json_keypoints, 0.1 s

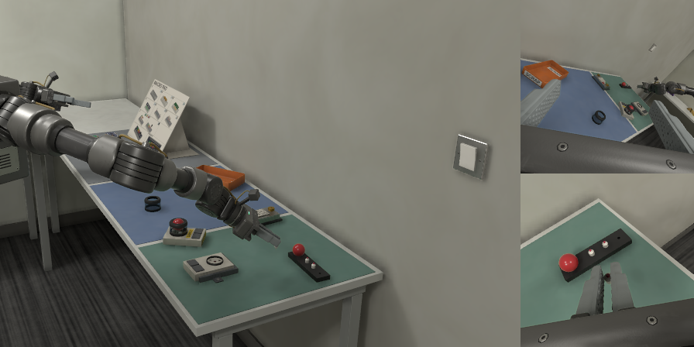R 495 -751 103, 54 -62 -57, -76 -66 0, 10. L 570 196 316, 38 -92 -7, -86 -38 35, 110. Base. Camera -680 -1577 826, 75 56 -35, 61 -79 3
{"right": {"points": [429.8, -676.9, 171.7, 506.0, -741.3, 103.2, 483.1, -761.1, 103.2]}, "left": {"points": [524.8, 306.3, 324.8, 514.6, 171.0, 339.2, 626.0, 220.2, 293.7]}, "base": [0.0, 0.0, 0.000]}

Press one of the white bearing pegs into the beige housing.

{"right": {"points": [400.3, -627.3, 171.6, 476.4, -691.1, 102.9, 456.1, -709.5, 102.8]}, "left": {"points": [524.6, 306.4, 324.8, 514.5, 171.1, 339.2, 625.9, 220.4, 293.7]}}
